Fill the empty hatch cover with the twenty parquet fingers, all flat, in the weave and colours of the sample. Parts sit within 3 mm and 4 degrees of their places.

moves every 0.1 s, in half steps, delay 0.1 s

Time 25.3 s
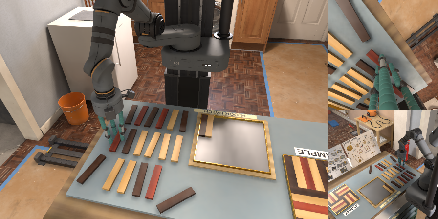C539 R453657404499600500402499521035e466539441

R511466502
R533464505
R556472507500502500500
R582480508
R600486510501500498500
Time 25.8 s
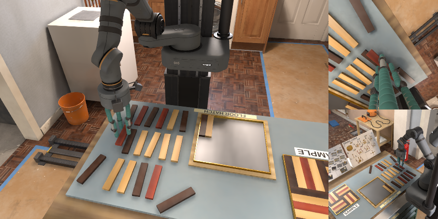C539 R462649405499600499402499522035e471533445

R607492513
R607498513
R606500512
R606500512
R607500513501502498500
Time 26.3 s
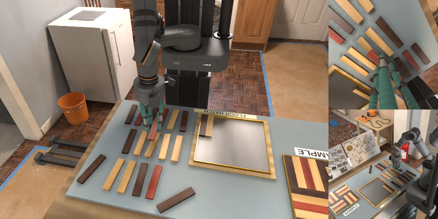C539 R492648409499600500402499521035e488528446

R607500513e558500501
R606500512
R606500512
R607500510
R607502510
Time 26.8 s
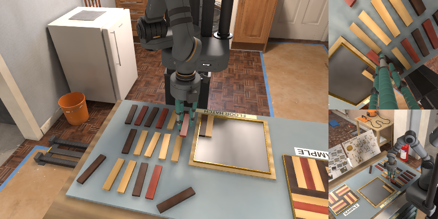C539 R521648413499600500403499522035e505527445

R606504512
R600506513
R583510511498500499500
R556514507
R528508502
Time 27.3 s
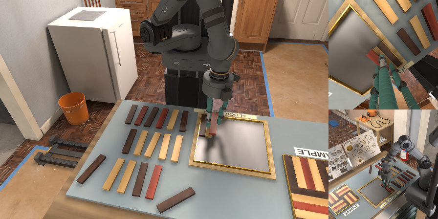C539 R547650416499600500403499523035e522529443

hold
hold
hold
hold
R500512500
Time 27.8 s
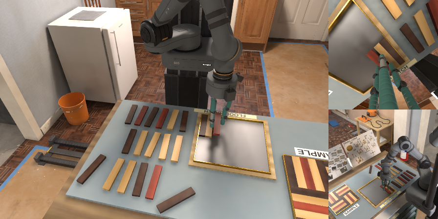C539 R549650416500600500403500522035e524530443

R500522500
R500520500
R499512502
R494504508
R492502512
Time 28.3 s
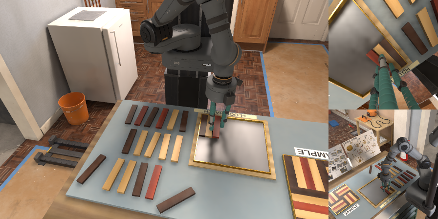C539 R549654417500600500403500522035e526532441

R494500508
hold
hold
R499500502
R500502500502502501511
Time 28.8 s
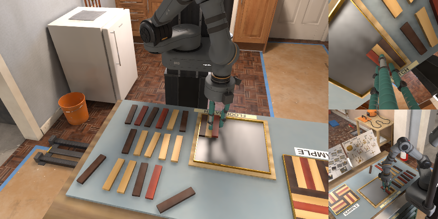C539 R549654417500600499403501523035e525532442

hold
hold
hold
R500498500
R497484501
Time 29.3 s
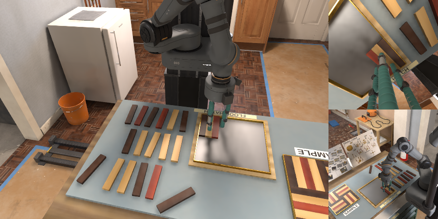C539 R549655417500600500403500523047e525532442

R492472502
R473472508
R451480515
R429486522
R413490528502502501500
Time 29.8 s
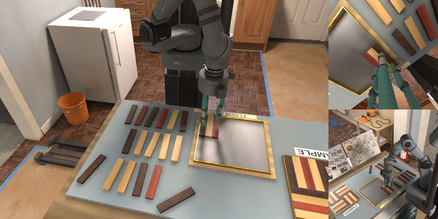C539 R541649420500600500403500523047e520528446

R408494529e440490534
R406500528500502500500e441490530
R408502529500502500500e446490526
R411506526
R429510522502502501500
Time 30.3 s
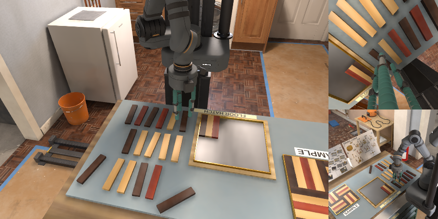C539 R517648426501600500403501525047e503524454

R453510516
R478506507
R494502501
hold
hold
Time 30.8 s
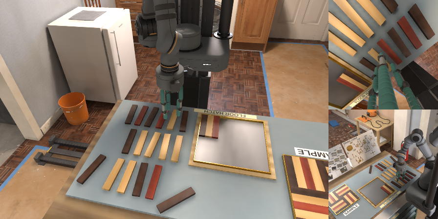C539 R506650430500600500403500526047e497524456

R501516503500502500500
R504532505
R502532504
R500524500
R500514500
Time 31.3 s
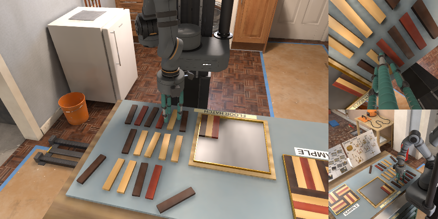C539 R506655430500600500404500527047e499527452

hold
hold
R500500500500500500479
hold
hold
hold
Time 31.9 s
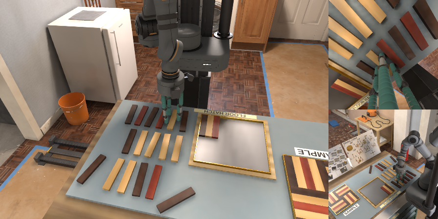C539 R506657430500600500404500527040e499528451

hold
hold
hold
hold
R503482499
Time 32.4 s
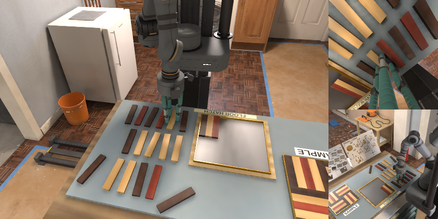C539 R506657430500600500404500527036e499528451

R507466497
R525466493
R545472485500498500500
R566480478
R581486473500498500500
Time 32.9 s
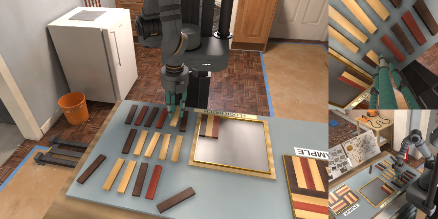C539 R512650429500600500403500526035e501524454

R585494471
R585498471500498500500
R585500471
R585502471
R585504471
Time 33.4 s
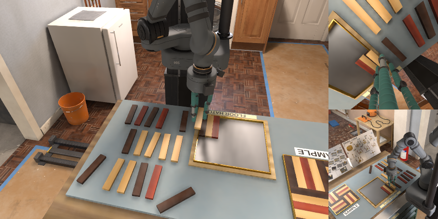C539 R535648421499600500403499524035e515526448

R581506473498498499500
R565510477
R545512485498498499500
R522508493
hold
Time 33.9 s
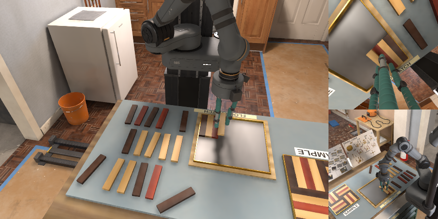C539 R554650415499600500403499524035e528531442

hold
hold
R500512500
R500522500
R499520502501498498500
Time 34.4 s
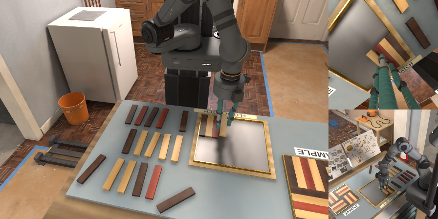C539 R555651415500600500403500523035e529532441

R498512503
R495506507500500500500e494506508
R493502510e491500513
R494498508
hold
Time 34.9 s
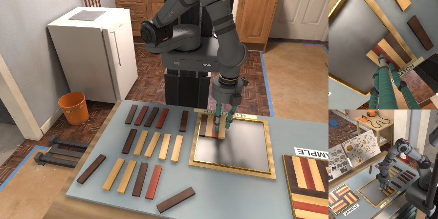C539 R554655416500600500403500523035e528534441

hold
R499502502
R500502500502500501511
hold
hold
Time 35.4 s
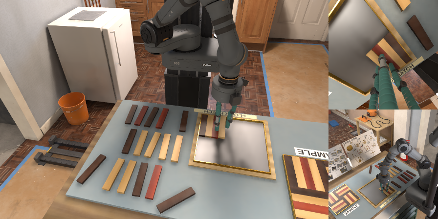C539 R554655416500600500403500523037e529534441

hold
R500496500500500500503
R497484498
R489472498
R468474490500502500500
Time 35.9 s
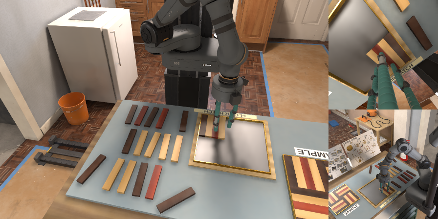C539 R554653416500600500403500523050e528533442

R444480479500504500500
R413486467500506500500
R391492461500508500500
R380496459500508500500
R380498456500506500500
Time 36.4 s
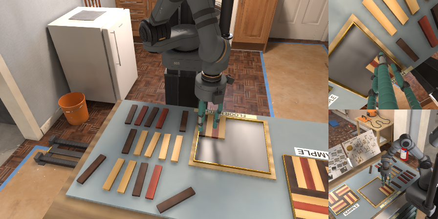C539 R536648409500600500404500527050e515529441

R382500456502506501500
R381502457501508503500
R380500456499508502500
R381500457499508502500
R381500457499508502500
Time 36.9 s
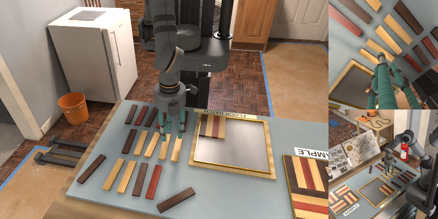C539 R503648397501600501406501533050e495531437

R382502456499506502500
R382502456499506502500
R382500456499508502500
R382500456499508502500
R381502457498508503500
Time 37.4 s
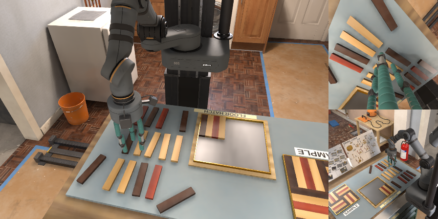C539 R470648384501600501408501540050e477538430

R381504457498508503500
R386506458499506502500
R413510467499504502500
R445512477499504502500
R475506487
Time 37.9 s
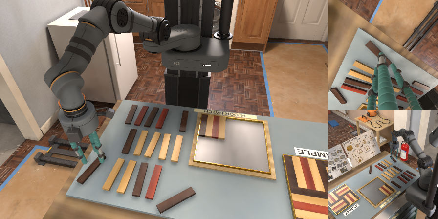C539 R439649373502600501411501545050e462553422

hold
hold
hold
R500514493499502502500
R500530490
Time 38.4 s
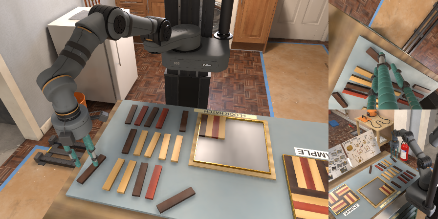C539 R436650372501600500411501546050e461556421

R501532491
R499524497
R500512500
R499506502
R500502500
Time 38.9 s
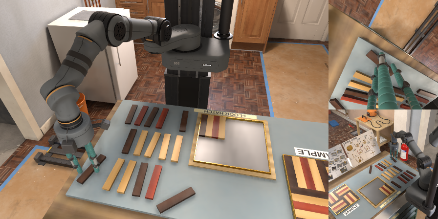C539 R436656370500600500412500547050e460560419

hold
hold
R500500500500500500476
hold
R500500500
hold
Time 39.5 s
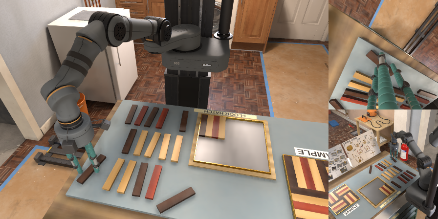C539 R436657370500600500412500547046e460560419

hold
hold
hold
hold
hold
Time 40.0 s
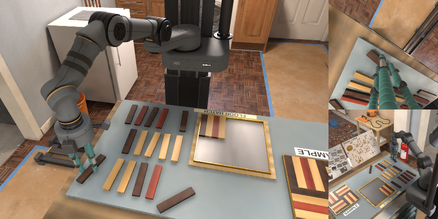C539 R436657370500600500412500547036e460560419

hold
R503482499e502492508
R510466500500498500500e506482509
R530464502500486500500e519468508
R557472502502472501500e532466510
